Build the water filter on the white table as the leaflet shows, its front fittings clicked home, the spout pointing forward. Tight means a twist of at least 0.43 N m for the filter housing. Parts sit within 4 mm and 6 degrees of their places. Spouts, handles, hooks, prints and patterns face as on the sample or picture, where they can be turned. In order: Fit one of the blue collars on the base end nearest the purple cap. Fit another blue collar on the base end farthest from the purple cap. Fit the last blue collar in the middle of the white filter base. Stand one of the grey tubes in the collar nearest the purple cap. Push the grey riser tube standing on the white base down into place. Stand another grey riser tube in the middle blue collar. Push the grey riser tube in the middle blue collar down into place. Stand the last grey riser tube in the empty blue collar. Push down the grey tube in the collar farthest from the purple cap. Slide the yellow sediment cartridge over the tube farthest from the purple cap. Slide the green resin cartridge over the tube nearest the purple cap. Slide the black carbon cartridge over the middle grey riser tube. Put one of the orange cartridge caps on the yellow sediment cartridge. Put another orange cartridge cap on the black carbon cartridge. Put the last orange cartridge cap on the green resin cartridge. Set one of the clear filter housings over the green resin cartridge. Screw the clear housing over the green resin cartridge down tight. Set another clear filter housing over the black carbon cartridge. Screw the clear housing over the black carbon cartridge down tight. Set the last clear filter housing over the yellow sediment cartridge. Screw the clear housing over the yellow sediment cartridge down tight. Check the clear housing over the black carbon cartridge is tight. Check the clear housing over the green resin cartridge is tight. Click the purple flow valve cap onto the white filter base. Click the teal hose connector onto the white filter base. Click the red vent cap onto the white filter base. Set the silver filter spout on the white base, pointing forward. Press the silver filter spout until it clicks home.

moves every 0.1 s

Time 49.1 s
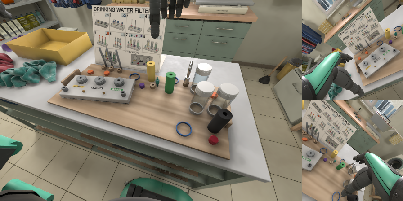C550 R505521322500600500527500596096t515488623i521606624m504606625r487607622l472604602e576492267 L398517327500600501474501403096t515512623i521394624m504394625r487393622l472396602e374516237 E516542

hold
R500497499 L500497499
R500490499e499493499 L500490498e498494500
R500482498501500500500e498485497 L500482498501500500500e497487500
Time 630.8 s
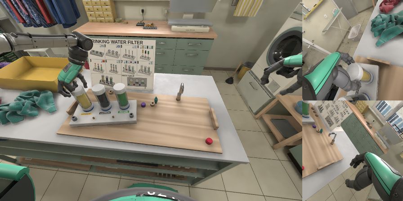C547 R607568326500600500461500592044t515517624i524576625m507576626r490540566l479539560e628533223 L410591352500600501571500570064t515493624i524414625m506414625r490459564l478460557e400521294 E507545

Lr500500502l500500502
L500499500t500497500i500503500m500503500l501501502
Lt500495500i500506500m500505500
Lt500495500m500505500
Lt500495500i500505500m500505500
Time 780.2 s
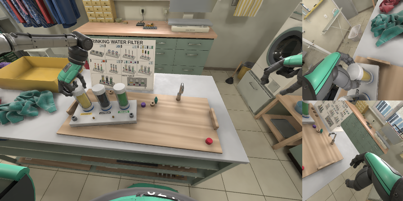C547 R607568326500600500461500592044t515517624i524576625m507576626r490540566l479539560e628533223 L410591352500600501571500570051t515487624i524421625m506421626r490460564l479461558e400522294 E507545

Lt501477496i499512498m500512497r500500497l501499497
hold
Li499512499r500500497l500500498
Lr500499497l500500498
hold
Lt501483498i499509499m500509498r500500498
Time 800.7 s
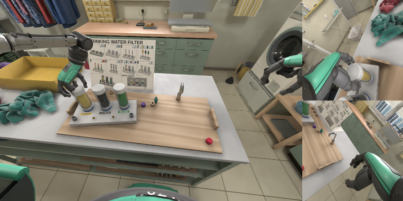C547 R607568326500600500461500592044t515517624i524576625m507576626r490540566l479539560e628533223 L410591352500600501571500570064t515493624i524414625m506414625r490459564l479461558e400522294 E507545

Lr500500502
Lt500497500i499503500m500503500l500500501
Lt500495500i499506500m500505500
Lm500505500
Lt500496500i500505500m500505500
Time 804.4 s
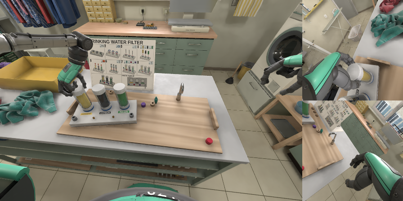C547 R607568326500600500461500592044t515517624i524576625m507576626r490540566l479539560e628533223 L410591352500600501571499570052t515488625i524421626m506421626r490460565l479461558e400522294 E507545

Lt501477496i499510498m500509497l501500497
Lt501477496i499512498m500512497r500500497
Lr500500497l501500498
Lr500500497l500500498
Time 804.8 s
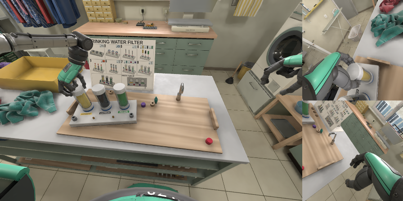C547 R607568326500600500461500592044t515517624i524576625m507576626r490540566l479539560e628533223 L410591352500600501571500570050t515486624i524421625m506421625r490460561l479460555e400522294 E507545

Lr500500497l500500498
hold
Lt501483498i499509499m500509498l500500499
Lt500494500i500503500m500503500r500500501
Lt500501500i500499500m500499500l500500501
Lt500501500i500499500m500499500
Lt500501500i500498500m500498500
Lt500502500i500498500m500498500
Lt500505500i500494500m500494500r500500501l500500501
Li500495500r500500502l500500502
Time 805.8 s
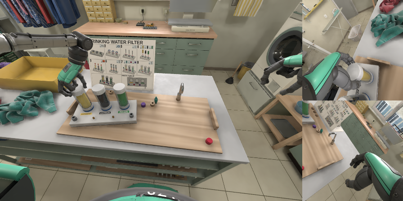C547 R607568326500600500461500592044t515517624i524576625m507576626r490540566l479539560e628533223 L410591352500600501571500570058t515490625i524417625m506417626r491460561l479460555e400522294 E507545

Lt500503500l500500503
Lr500500502l500500502
Lt500499500r500500502l500500502
Lt500499500
Lt500498500i500503500m500503500r499500503l501500502
Lt500496500i500505500m500505500
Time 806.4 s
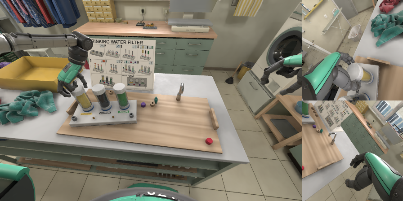C547 R607568326500600500461500592044t515517624i524576625m507576626r490540566l479539560e628533223 L410591352500600501571500570064t515493625i524414625m506414626r490460564l478461559e400522294 E507545

Lm500505500
Lt500496500i500505500m500505500
Lt500496500i500505500m500505500
Lt500496500i500505500m500505500
Lt500497500i499502500m500502500
Lt501489499i499505500m500505499r500499498l500500498
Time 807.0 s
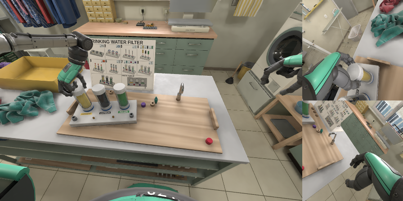C547 R607568326500600500461500592044t515517624i524576625m507576626r490540566l479539560e628533223 L410591352500600501571500570053t515489625i524421626m506421626r490460566l479461560e400522294 E507545

Lt501480497i499509499m500509497r500500497
Lt501478496i499510498m500510497l501500497
Lt501477496i499513498m500512497r500500497
Lm500513497r500500497l501500497
hold
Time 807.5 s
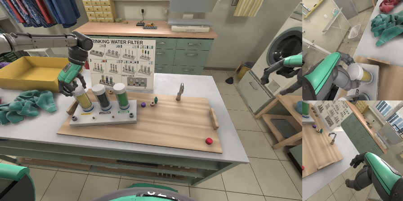C547 R607568326500600500461500592044t515517624i524576625m507576626r490540566l479539560e628533223 L410591352500600501571500570050t515487624i524422625m506421625r490460562l479460556e400522294 E507545

Lr500500497l500500498
Lm500512497r500499497l500500498
Lt501483498i499509499m500509498r500500498
Lt500494500i500503500m500503500r500500501l501500500
Lt500501500i500499500m500499500l500500501
Lt500501500i500499500m500499500
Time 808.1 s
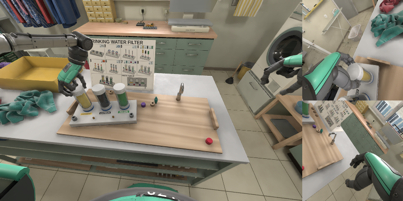C547 R607568326500600500461500592044t515517624i524576625m507576626r490540566l479539560e628533223 L410591352500600501571500570053t515488625i525420626m506420626r490460560l479460554e400522294 E507545

Lt500501500i500498500m500498500l500500501
Lt500502500i500498500m500498500
Lt500505500i500494500m500494500r500500501l501500501
Lr500500502l500500502
Lt500502500i499496500r500499503l500500503
Lr500499503l500500503
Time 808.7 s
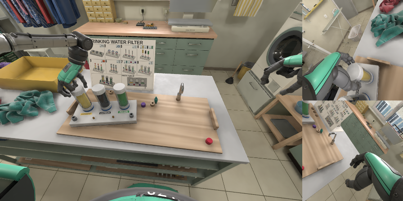C547 R607568326500600500461500592044t515517624i524576625m507576626r490540566l479539560e628533223 L410591352500600501571500570064t515493625i524414626m506414626r490460562l478460557e400522294 E507545

Lr500500502
Lr500500502
Lt500498500i500502500m500503500r500500502l500500501
Lt500496500i500504500m500505500
Lt500496500i500504500
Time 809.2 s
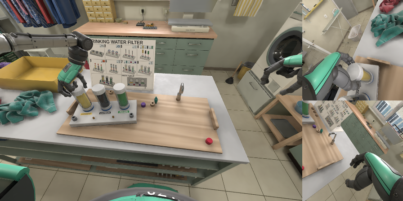C547 R607568326500600500461500592044t515517624i524576625m507576626r490540566l479539560e628533223 L410591352500600501571500570059t515490625i524416626m506417626r490459566l478461559e400522294 E507545

Lt500496500i500505500m501505500
Lt500496500i500505500m501505500
Lt500496500i500505500m500505500
Lt500500499i500501500m500501500
Lt500492499i500503499m500504498r500500499l501500499
Lt501483498i499507499m500508498r500500497l501500497
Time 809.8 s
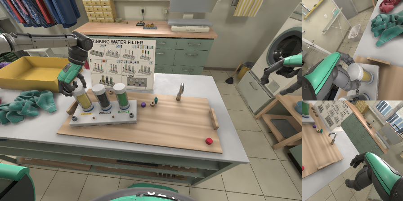C547 R607568326500600500461500592044t515517624i524576625m507576626r490540566l479539560e628533223 L410591352500600501571500570053t515488624i524421625m506421625r490459565l479461559e400522294 E507545

Lt501477497i499510499m500511497
Lr500500497
Lt501478496i499512498m500513497r500500497l500500498
Ll500500498
Lr500500497l501499498
Lr500500497l501499498
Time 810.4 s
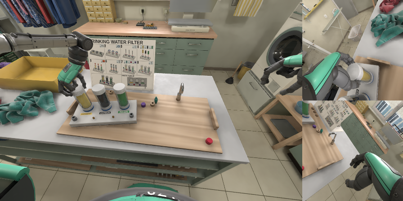C547 R607568326500600500461500592044t515517624i524576625m507576626r490540566l479539560e628533223 L410591352500600501571500570050t515487624i524422625m506422625r490460560l479460555e400522294 E507545

Lt501483498i499508499m500509498r500500498l500500499
Lt500494500i500503500m500503500r500500501
Lt500501500i500499500m500499500l500501501
Lt500501500i500499500m500499500
Lt500501500i500498500m500498500l500500501
Lt500502500i500498500m500498500
Lt500505500i500494500m500494500r500500501l500500501
Lt500504500r500500502l500500502
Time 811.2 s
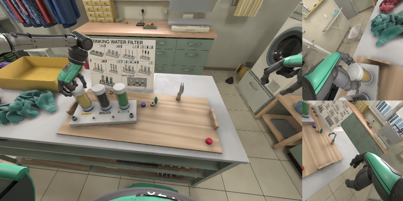C547 R607568326500600500461500592044t515517624i524576625m507576626r490540566l479539560e628533223 L410591352500600501571500570058t515491624i524418625m506417626r491460561l478460555e400522294 E507545

Lt500502500r499499503l500500503
Lr499499503
Lr500500502
Li499500500r500500502l500500502
Lt500497500i499503500m500503500r500501502l501501502
Lt500495500i500505500m500505500
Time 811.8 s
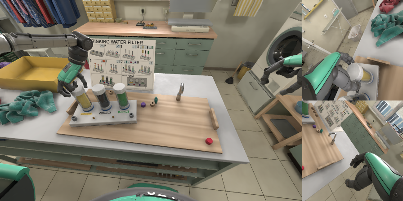C547 R607568326500600500461500592044t515517624i524576625m507576626r490540566l479539560e628533223 L410591352500600501571500570063t515492624i524414625m506414625r490459565l478461559e400522294 E507545

Lt500495500i500505500m500505500
Lt500495500i500505500m500505500
Lt500496500i500505500m500505500
Lt500501500i500505500m500505500
Lt500495500i500502500m500502499
Lt501486499i499505500m500505499r500500498l500499498
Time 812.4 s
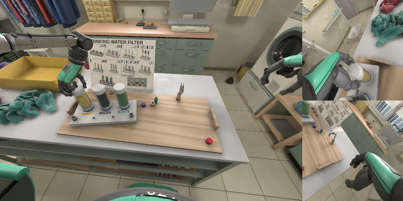C547 R607568326500600500461500592044t515517624i524576625m507576626r490540566l479539560e628533223 L410591352500600501571500570053t515489624i524421625m506421626r490460566l479461560e400522294 E507545

Lt502477497i499508499m500508498r500500497l501500497
Lt502477497i499510499m500510498
Lt501477496i499512498m500512497r500500497l501500497
Lr500500497
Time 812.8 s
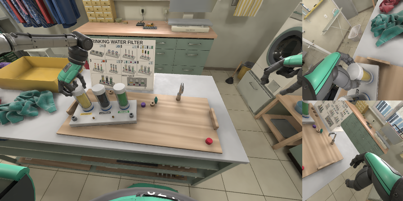C547 R607568326500600500461500592044t515517624i524576625m507576626r490540566l479539560e627533223 L410591352500600501571500570051t515486625i524421625m506421625r490460562l479461556e400522294 E507545

Ll500500497
Lr500500497l500500498
hold
Lt501483497i499509499m500509498l500500499
Lt500494500i500503500m500503500r500500501
Lt500501500i500499500m500499500l500500501
Lt500501500
Lt500501500i500498500m500498500
Lt500502500i500498500m500498500
Lt500505500i500494500m500494500r500500501l501500501
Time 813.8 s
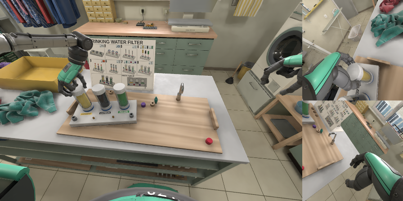C547 R607568326500600500461500592044t515517624i524576625m507576626r490540566l479539560e628533223 L410591352500600501571500570056t515489625i524419625m506419625r490460560l478461554e400522294 E507545

Lr500500502l500500502
Lt500502500
Lm500499500r500500502l500500502
Lr500500502
Lr500500502l501500502
Lt500498500i499503500m500503500r500499503l501500503
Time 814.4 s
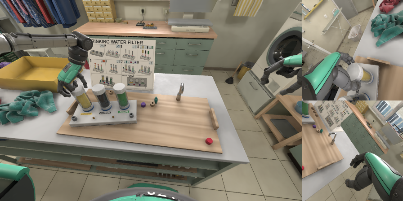C547 R607568326500600500461500592044t515517624i524576625m507576626r490540566l479539560e628533223 L410591352500600501571500570064t515493625i524414625m506414625r490460564l479461557e400522294 E507545

Lt500496500i499505500m500505500
Lt500496500i500505500m500505500l500500501
Lt500496500i500505500m500505500
Lt500496500i500505500m500505500
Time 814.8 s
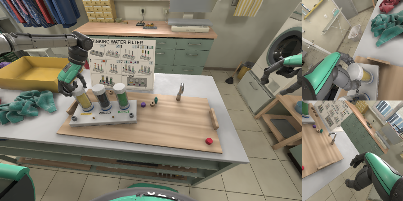C547 R607568326500600500461500592044t515517624i524576625m507576626r490540566l479539560e628533223 L410591352500600501571500570054t515489625i524420626m506420626r490459566l479461560e400522294 E507545

Lt500496500i500505500m500505500
Li500502500m500502500
Lt501488499i500505500m500505499r500500498l500500498
Lt501479497i499509499m500509497r500500497l501500497
Lt501478496i499510498m500510497
Lt501477496i499512498m500512497r500500497l501499497
Lr500500497
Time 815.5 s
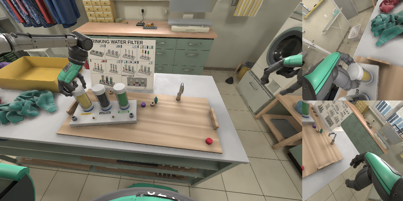C547 R607568326500600500461500592044t515517624i524576625m507576626r490540566l479539560e628533223 L410591352500600501571500570050t515486624i524421625m506421625r490460563l479461556e400522294 E507545

Ll500500498
Lm500512497r500500497l500500498
hold
Lt501483498i499509499m500509498
Lt500494500i500503500m500503500r500500501
Lt500501500i500499500m500499500l500500501
Lt500501500i500499500m500499500
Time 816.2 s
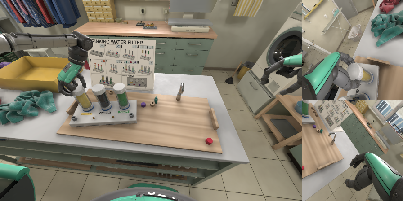C547 R607568326500600500461500592044t515517624i524576625m507576626r490540566l479539560e628533223 L410591352500600501571500570053t515488625i524420625m506420626r491460560l479460554e400522294 E507545

Lt500501500i500498500m500498500
Lt500502500i500498500m500498500
Lt500505500i500494500m500494500r500500501l500500501
Lr500500502l500501502
Lt500502500i499496500l501501503
Lr500500502
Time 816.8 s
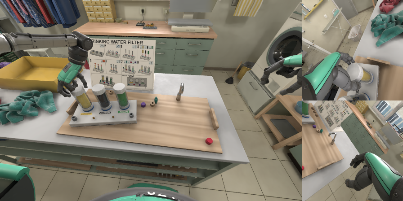C547 R607568326500600500461500592044t515517624i524576625m507576626r490540566l479539560e628533223 L410591352500600501571500570064t515493625i524414625m506414625r491460563l479461557e400522294 E507545

Lr499500502l500500502
Ll500500502
Lt500498500i500502500m500503500r500500503l500500502
Lt500496500i500505500m500505500r500500502
Lt500496500m500505500
Lt500496500i500505500m500505500
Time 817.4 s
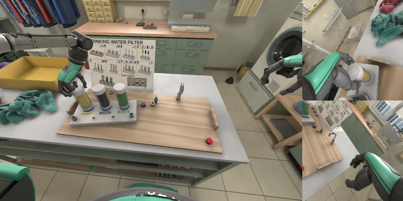C547 R607568326500600500461500592044t515517624i524576625m507576626r490540566l479539560e628533223 L410591352500600501571500570057t515490625i524418625m506418626r490460566l479461559e400522294 E507545

Lt500496500i500505500m500505500
Lt500496500i500505500m500505500
Lt500498500i500501500m500502500
Lt501489499i500504500m500505499r500500498l500499498
Lt501480497i499508499m500509497r500500497l501500497
Lt501478496i499510498m500510497
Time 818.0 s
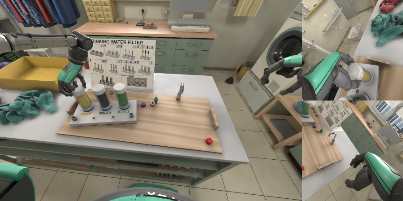C547 R607568326500600500461500592044t515517624i524576625m507576626r490540566l479539560e628533223 L410591352500600501571500570051t515487624i524421626m506421625r490460564l479461557e400522294 E507545

Lt501477496i499512498m500512497r500500497l501500497
Li499512498m500513497r500500497
Ll500500498
Lr500500497l500500498
hold
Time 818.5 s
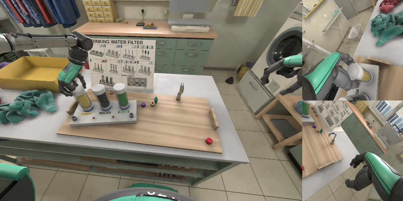C547 R607568326500600500461500592044t515517624i524576625m507576626r490540566l479539560e628533223 L410591352500600501571500570050t515487624i524421625m506421625r490460560l479461554e400522294 E507545

Lt501483498i499509499m500509498
Lt500494500i500503500m500503500r500500501
Lt500501500i500499500m500499500l500500501
Lt500501500i500499500m500499500
Lt500501500i500498500m500498500
Lt500502500i500498500m500498500
Lt500505500i500494500m500494500r500500501l501500501
Lr500500503l500500502
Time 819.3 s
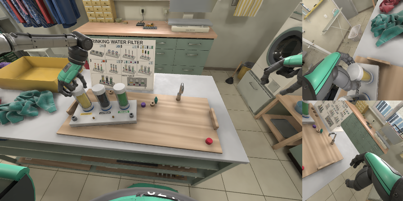C547 R607568326500600500461500592044t515517624i524576625m507576626r490540566l479539560e628533223 L410591352500600501571500570061t515492625i524416625m506416626r490460561l479461555e400522294 E507545

Lt500502500r500499503
Lr500499503l500500502
Lr500500502
Lr500500502l500500502
Lt500497500i499503500m500503500r500500502l500500503
Lt500495500i499505500m500505500
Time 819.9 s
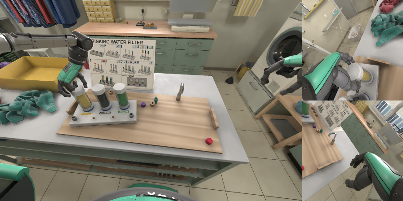C547 R607568326500600500461500592044t515517624i524576625m507576626r490540566l479539560e628533223 L410591352500600501571500570063t515492625i524414625m506414626r490460565l478461558e400522294 E507545

Li500505500m500505500
Lt500496500i500505500m500505500
Lt500496500i500505500m500505500
Lt500501500i500505500m500505500
Lt500497500i500502500m500502499
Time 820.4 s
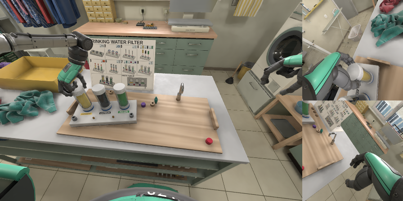C547 R607568326500600500461500592044t515517624i524576625m507576626r490540566l479539560e628533223 L410591352500600501571500570054t515489625i524421625m506421626r490459566l478461560e400522294 E507545

Lt501487499i499505500m500505499r500500498l501500498
Lt501478497i499508499m500508498r500500497
Lt501477497i499510499m500510498l501500497
Lt501477496i499512498m500512497r499500497l501500497
Lr499500497
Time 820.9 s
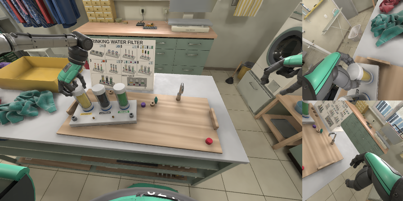C547 R607568326500600500461500592044t515517624i524576625m507576626r490540566l479539560e628533223 L410591352500600501571500570050t515486625i524421625m506421625r490460562l479461556e400522294 E507545

Ll500500498
Lr500500497l500500498
hold
Lt501483497i499509499m500509498
Lt500494500i500503500m500503500r500500501
Lt500501500i500499500m500499500l500500501
Lt500501500
Lt500501500i500498500m500498500
Lt500502500i500498500m500498500
Lt500505500i500494500m500494500r500500501l500500501
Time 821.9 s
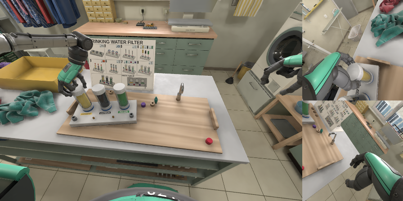C547 R607568326500600500461500592044t515517624i524576625m507576626r490540566l479539560e628533223 L410591352500600501571500570056t515489625i524419626m506419626r490460560l478461555e400522294 E507545

Lr500500502l500500502
Lt500502500r500499503l501501502
Lr500499503l501501502
Lr500500502l501500502
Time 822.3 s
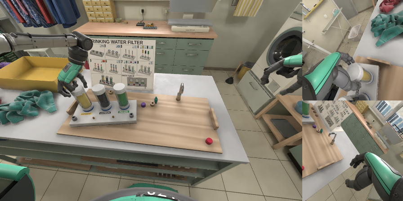C547 R607568326500600500461500592044t515517624i524576625m507576626r490540566l479539560e628533223 L410591352500600501571500570064t515493625i524414625m506414625r490459564l479462557e400522294 E507545

Lr500500502
Lt500498500i500503500m500503500r500501502l500499502
Lt500496500i500505500m500505500r500500502
Lt500496500l500500501
Lt500496500i500505500m500505500
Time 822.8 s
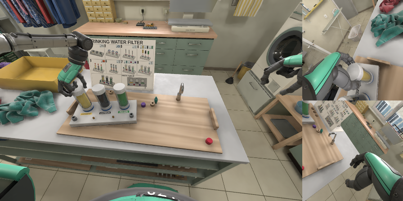C547 R607568326500600500461500592044t515517624i524576625m507576626r490540566l479539560e628533223 L410591352500600501571500570055t515489625i524419625m506419626r490460566l479461560e400522294 E507545

Lt500496500i500505500m500505500
Lt500496500i500505500m500505500
Lt500497500i499502500m500502500
Lt501488499i499505500m500505499r500500498l500500498
Lt501480497i499509498m500509497r500500497
Lt501478496i499510498m500510497l501500497
Lt501477496i499512498m500512497r500500497
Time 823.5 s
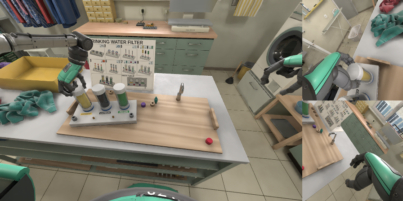C547 R607568326500600500461500592044t515517624i524576625m507576626r490540566l479539560e628533223 L410591352500600501571500570051t515487624i524421625m506421625r490460563l479461557e400522294 E507545

Lr500500497l501499497
hold
Lr500500497l500500498
Lr500500497l500500498
Lt501483498i499509499m500509498r500500498
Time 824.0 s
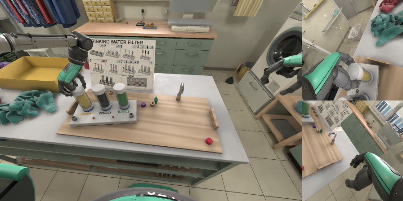C547 R607568326500600500461500592044t515517624i524576625m507576626r490540566l479539560e628533223 L410591352500600501571500570050t515487624i524421625m506421625r490460560l479460554e400522294 E507545

Lt500494500i500503500m500503500r500500501l500499500
Lt500501500i500499500m500499500l500500501
Lt500501500i500499500m500499500
Lt500501500i500498500m500498500
Lt500502500i500498500m500498500
Lt500505500i500494500m500494500r500500501l501500501
Lr500500502l501501502
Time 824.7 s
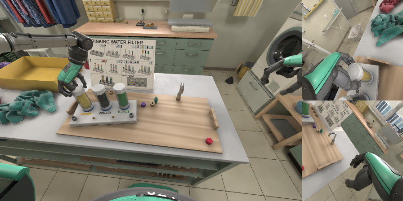C547 R607568326500600500461500592044t515517624i524576625m507576626r490540566l479539560e628533223 L410591352500600501571500570061t515492625i524416625m506416626r491460561l479460555e400522294 E507545

Lt500502500i499496500r500499503l500501504
Lr499499503
Lr499500502l500500503
Lm501500500r500500502
Lt500497500i500503500m501503500r500501502
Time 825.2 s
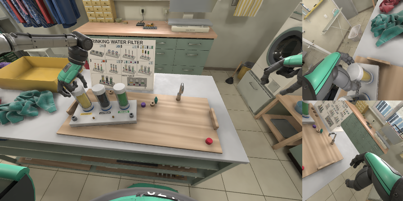C547 R607568326500600500461500592044t515517624i524576625m507576626r490540566l479539560e628533223 L410591352500600501571500570064t515493625i523414625m506414625r490459565l479461559e400522294 E507545

Lt500495500i500505500m500505500
Li500505500m500505500
Lt500496500i500505500m500505500
Lt500496500i500505500m500505500
Lt500501500i500505500m500505500
Lt500496500i500502500m500502499
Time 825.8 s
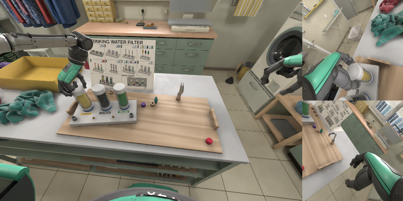C547 R607568326500600500461500592044t515517624i524576625m507576626r490540566l479539560e628533223 L410591352500600501571500570054t515489625i524421625m506421626r490460566l479461559e400522294 E507545

Lt501487499i500505500m500505499r500499498l500500498
Lt501478497i499508499m500508498r500500497
Lt502477497i499509499m500510498l501500497
Lt501477496i499512498m500512497r500500497
Lr500500497l501499497
